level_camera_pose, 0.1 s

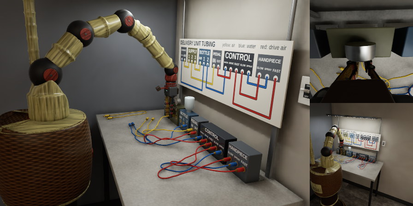R 101 454 1449, 0 100 1, 33 0 -94, 14. Base. Camera 516, 0 26 97, 100 -2 0
R525613612500600501533500406014 B500500500

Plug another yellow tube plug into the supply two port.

R525611612500600501533500406024
